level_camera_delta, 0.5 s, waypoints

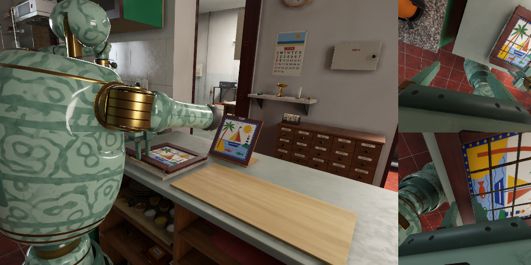R -219 349 893, 0 100 0, 63 0 77, 34. L -454 118 1090, 0 100 0, 85 0 -53, 110. Base. Camera 413, 1 26 97, 100 -6 0

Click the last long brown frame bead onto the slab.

R502518500500500500487 L500500500
